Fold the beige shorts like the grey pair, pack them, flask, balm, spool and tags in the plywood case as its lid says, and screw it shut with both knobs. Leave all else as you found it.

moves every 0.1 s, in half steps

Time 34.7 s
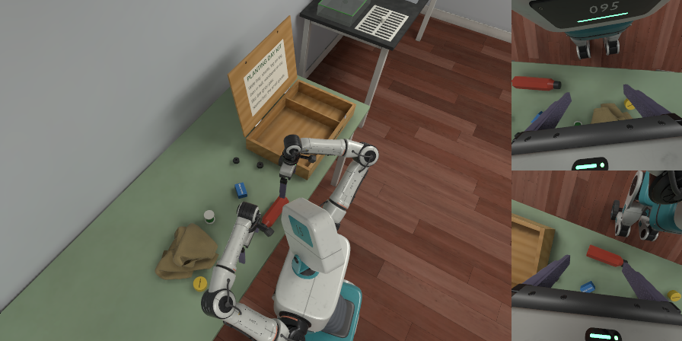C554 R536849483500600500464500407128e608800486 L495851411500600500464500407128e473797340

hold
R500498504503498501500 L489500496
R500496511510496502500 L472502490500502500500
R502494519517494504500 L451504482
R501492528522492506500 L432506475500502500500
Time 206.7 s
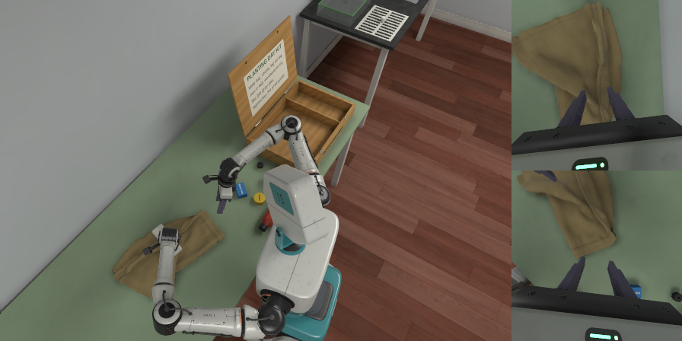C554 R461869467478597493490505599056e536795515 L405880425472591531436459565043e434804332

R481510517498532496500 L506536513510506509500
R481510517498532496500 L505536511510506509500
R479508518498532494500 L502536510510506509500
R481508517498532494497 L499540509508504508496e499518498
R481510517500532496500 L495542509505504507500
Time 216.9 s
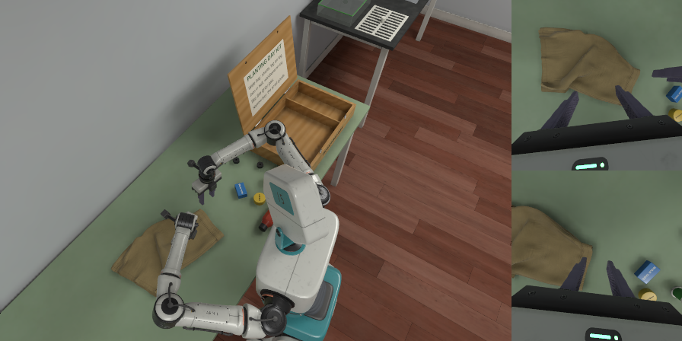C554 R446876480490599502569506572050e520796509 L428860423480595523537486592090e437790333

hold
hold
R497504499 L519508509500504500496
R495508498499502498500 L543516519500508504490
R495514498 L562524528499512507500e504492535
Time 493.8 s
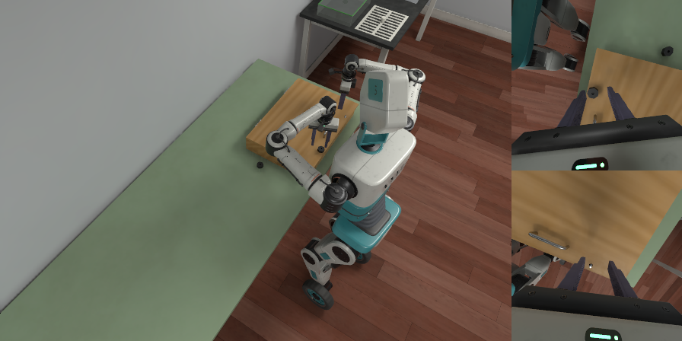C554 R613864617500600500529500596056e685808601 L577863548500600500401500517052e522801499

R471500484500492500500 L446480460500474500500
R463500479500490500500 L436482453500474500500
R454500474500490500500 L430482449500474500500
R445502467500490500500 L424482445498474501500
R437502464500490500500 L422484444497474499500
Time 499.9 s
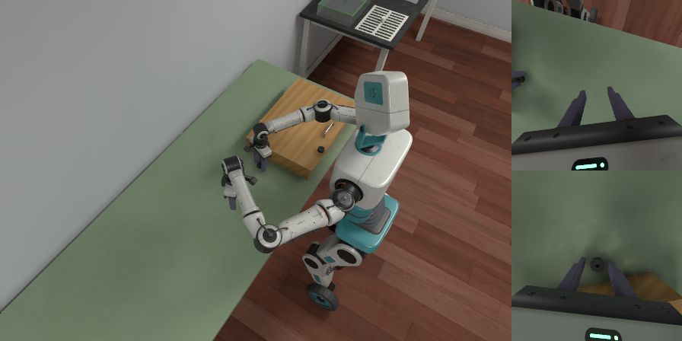C554 R507902545500600500445500584056e578823566 L479855463500600500481500402052e511804397

hold
hold
hold
R500500500500498500460
R500500500500498500460
R500500500500500500460
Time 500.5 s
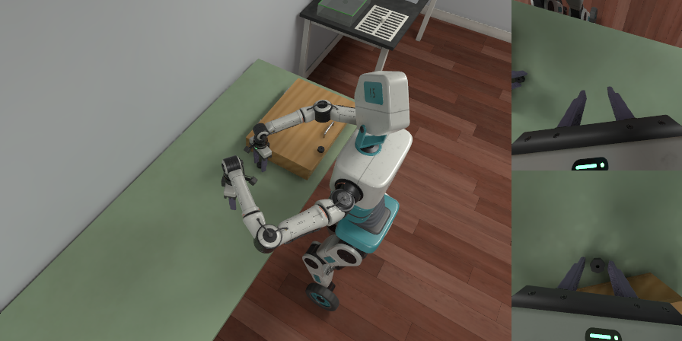C554 R507903545500600500445500583056e578823566 L479855463500600500481500402052e511804397

hold
hold
R500500500500500500466
hold
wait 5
R500490500
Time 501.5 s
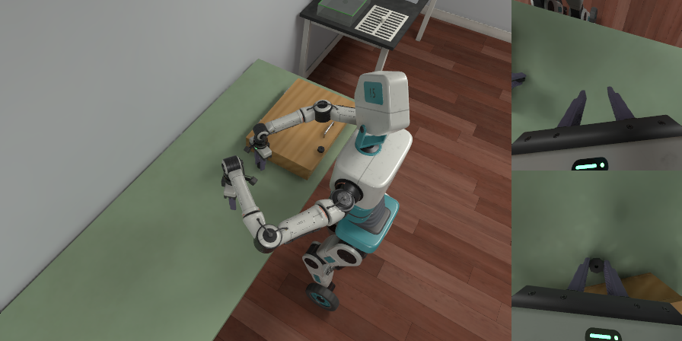C554 R507903545500600500445500583034e578823566 L479855463500600500481500402052e511804397

R500476500500498500500
R500464500500496500500
R499458498500494500500
R500452500500494500500
R500450500500494500500
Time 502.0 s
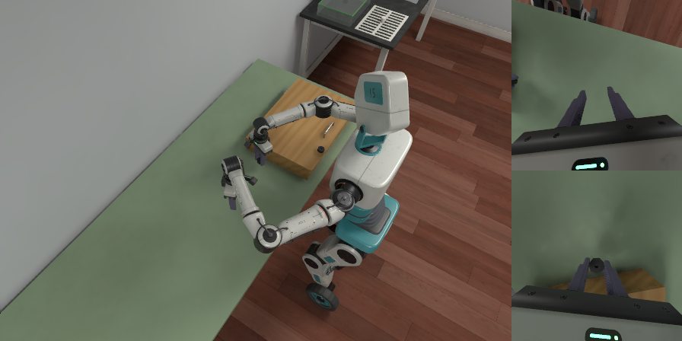C554 R507891545500600500441500581034e578818568 L479855463500600500481500402052e511804397

R502452499502494499500
R502454499501492497500
R503452503499486498500
R508454508500478500500
R516454517500472500500
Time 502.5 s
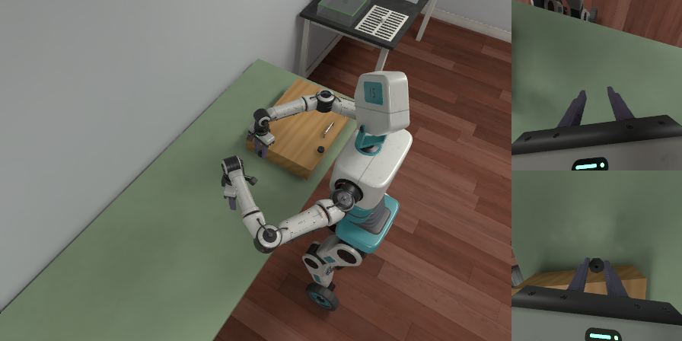C554 R508878546500600500430500571034e579811570 L479855463500600500481500402052e511804397

R525452524500466500500
R536454533500464500500
R543460538499466498500
R545466539499466498500
R545474539499464498500
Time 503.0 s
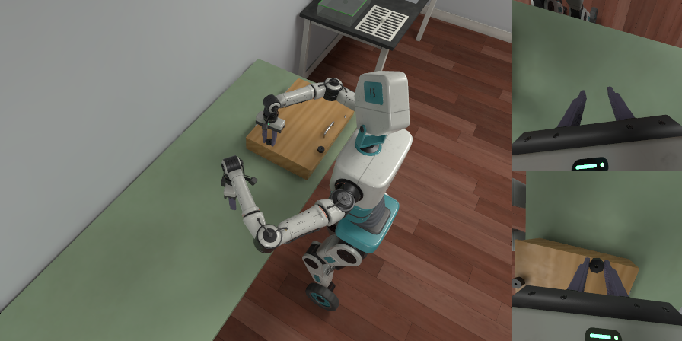C554 R519867556499600500410499544034e588806583 L479855463500600501481501402052e511804397

R545482539499466498500
R548486540499466498500
R550488541500466500500
R553490543500466500500
R556490544501466497500
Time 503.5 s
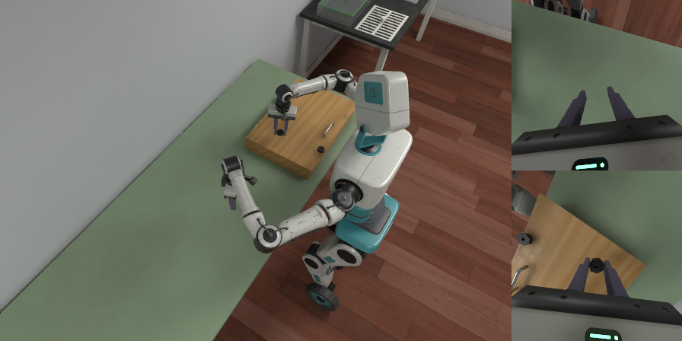C554 R531863566499600500401499515034e601804595 L479855463500600501481501402052e511804397

R558490545501466497500
R562492548499466498500
R565492550499466498500
R570494551499466498500
R570494551500466500500
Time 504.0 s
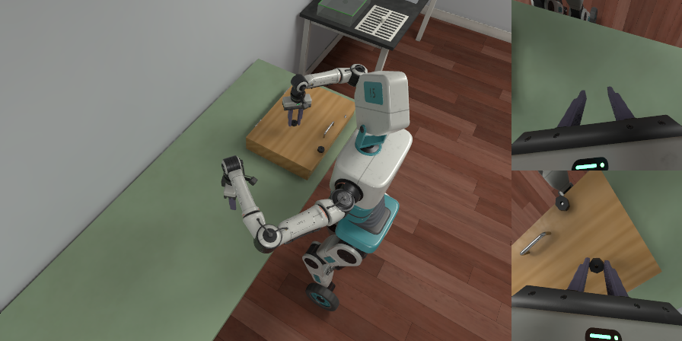C554 R551861581499600500402499478034e619805606 L479855463500600501481501402052e511804397

R573494554500466500500
R576496556501466497500
R579496557501466497500
R581496557499466498500
R581498557500468500500
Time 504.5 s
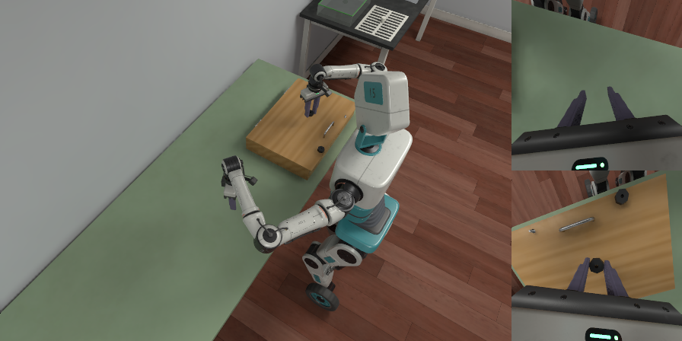C554 R573860597499600500415499448034e643807611 L479855463500600501481501402052e511804397

R575500553502470499500
R559498542501476497500
R544498531499484498500
R522500517500492500500
R507502506
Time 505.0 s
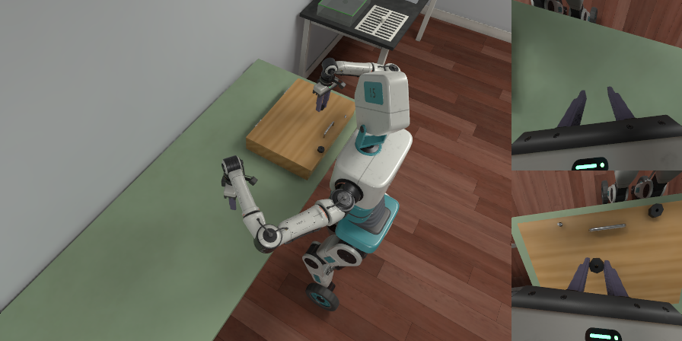C554 R585860606499600500425499434034e659808610 L479855463500600500481500402052e511804397

hold
hold
B500500499
B500500489
B500500473
R503500501 L501500502 B500500456
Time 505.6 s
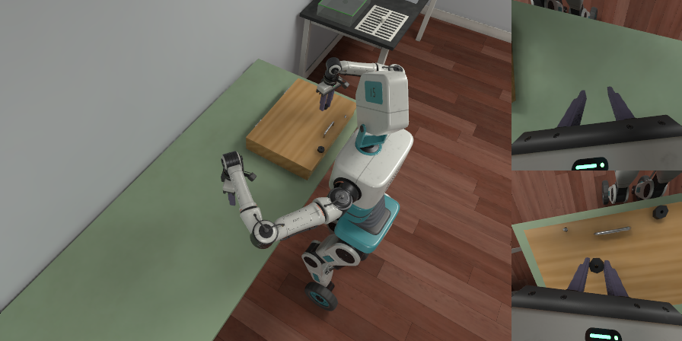C554 R592860608500600500421500439034e664808609 L479855471500600501476501403052e508804401

L502500504 B500500445
B500500441
B500500445
B500500455
B500500471
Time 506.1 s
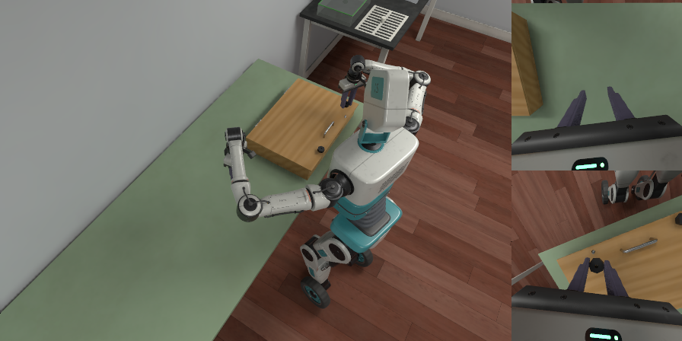C554 R619860611499600500410499456034e691808598 L481855500500600500457500410052e495804427

B500500489
R497498499 L498500496
hold
R498500501
hold
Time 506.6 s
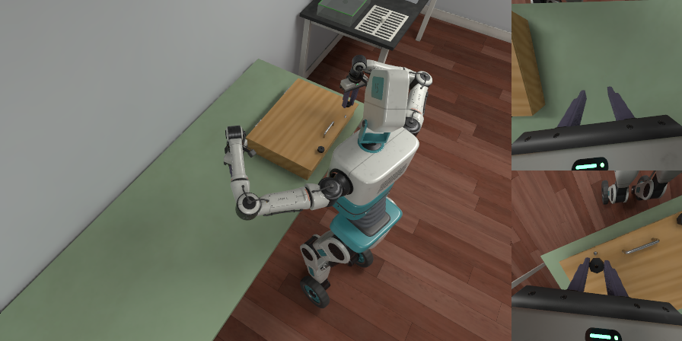C554 R620860611499600500410500456034e692808597 L481855501500600500456500410052e494804429

hold
hold
R502508499
R504516498
R506524499
R506528499
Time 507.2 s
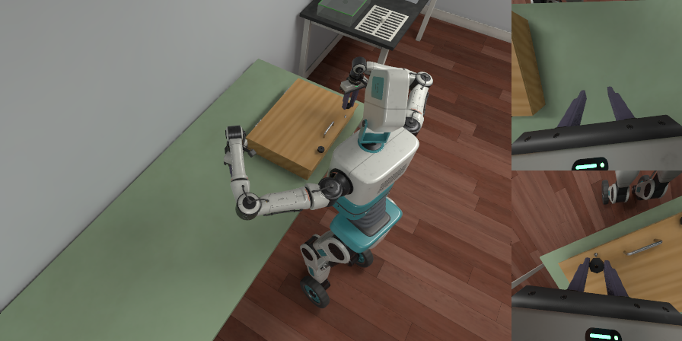C554 R621863611500600500410500457034e693809596 L481855501500600500456500410052e494804429

R504532498500498500500
R502536499
R500534500
R502530499
R500522500
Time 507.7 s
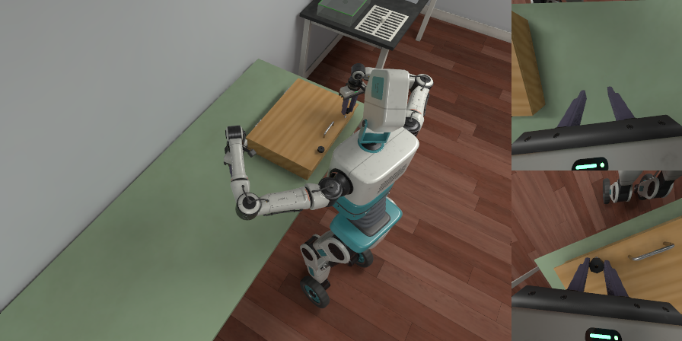C554 R621872611500600500410500456034e695811595 L481855501500600500456500410052e494804429

R500516500
R500510500
hold
hold
R500498500
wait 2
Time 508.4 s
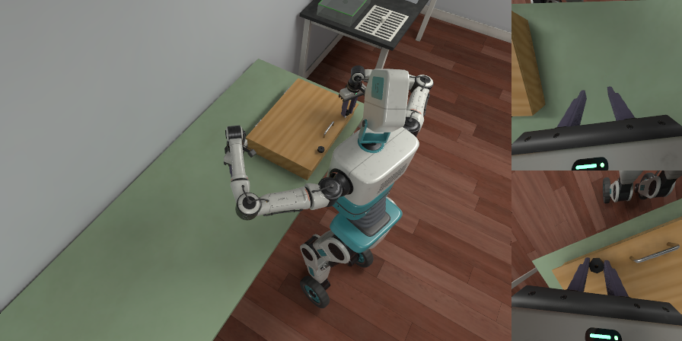C554 R621874611500600500410500456034e695812595 L481855501500600500456500410052e494804429

R500500500
R500502500
R500504500499500498500
R500506500
hold
R500504500
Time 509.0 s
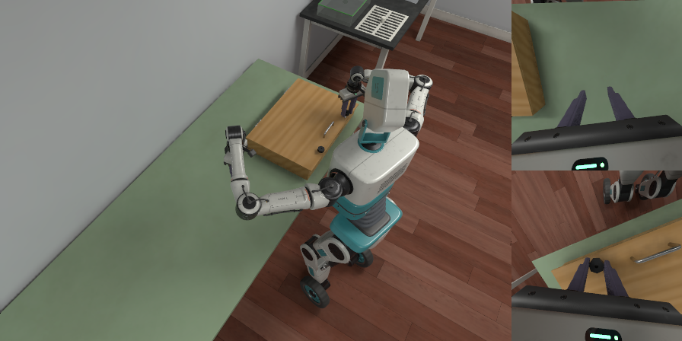C554 R621875611500600500410500456034e694812596 L481855501500600500456500410052e494804429

R500504500
R500504500
R500504500
R500504500
R500504500
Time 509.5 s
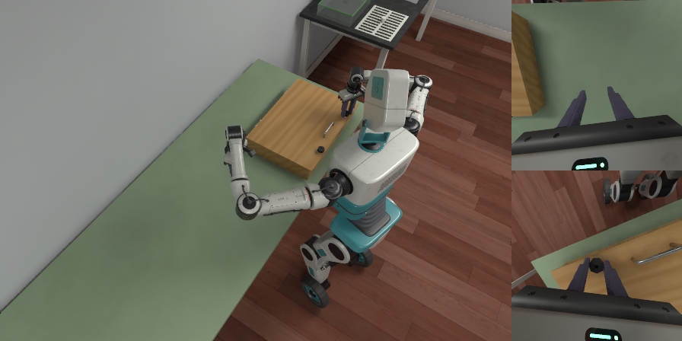C554 R621876611500600500410500456034e694813596 L481855501500600500456500410052e494804429

R500504500
R500504500
R500504500
R500504500
R500504500
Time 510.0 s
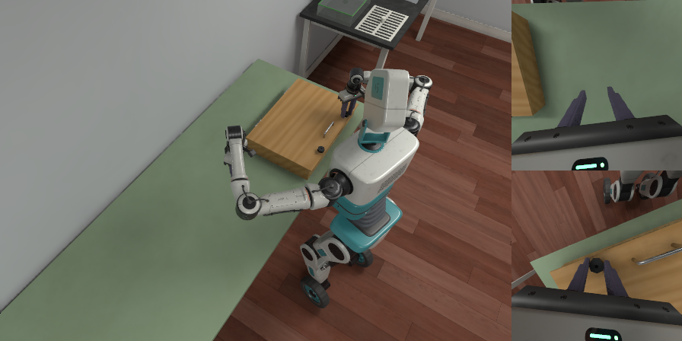C554 R621878611500600500410500456034e695813596 L481855501500600500456500410052e494804429

R500504500
R500504500
R501504502
R501506502
R500500500
hold
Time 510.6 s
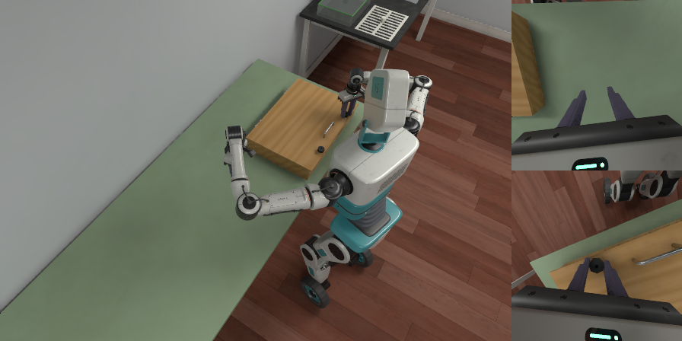C554 R621878611501600500410500456034e694813596 L481855501500600500456501410052e494804429

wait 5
R501502502
hold
R501504502
R501504502500504500500
R501504502500520500500
R500504500500540500500
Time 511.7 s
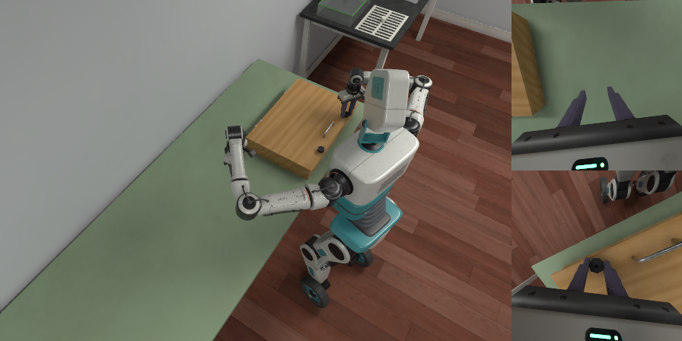C554 R621878611500600500406500466034e694813596 L481855501500600500456501410052e494804429

R500504500500564500500
R500504500500582500500
R500504500500588500500
R502504499500590500500
R502506499500592500500
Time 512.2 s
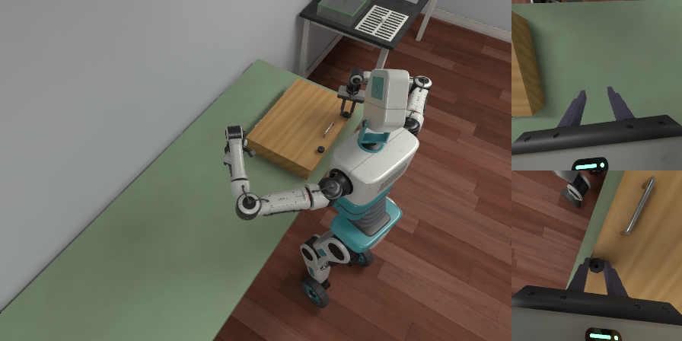C554 R621878611500600500409500542034e694814596 L481855501500600500456500410052e494804429

R502506499500588500500
R502504499500566500500
R504506498500542500500
R504506498500532500500
R504506498500532500500
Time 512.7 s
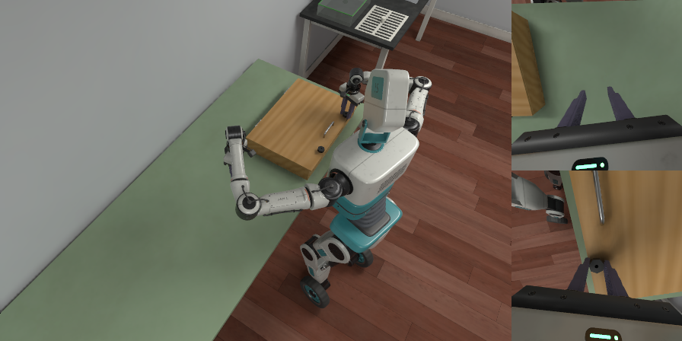C554 R621878611500600500441500581034e694814596 L481855501500600500456501410052e494804429

R504504498500532500500
R504504498500534500500
R503506497500556500500
R503504497500580500500
R503504497499588498500
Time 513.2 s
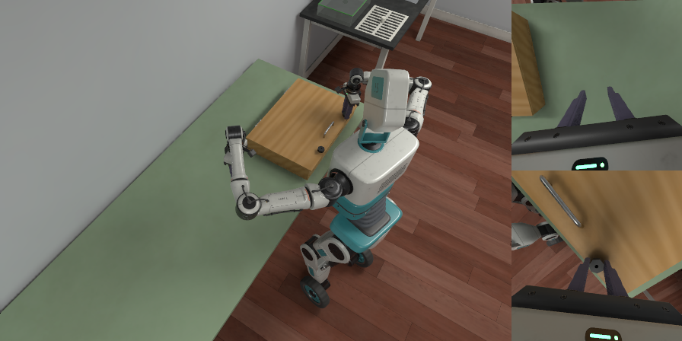C554 R621878611499600500491500600034e694815596 L481855501500600500456500410052e494804429

R503506497499590498500
R502506495498590501500
R502506495498590501500
R502506495497592499500
R502506495497592499500
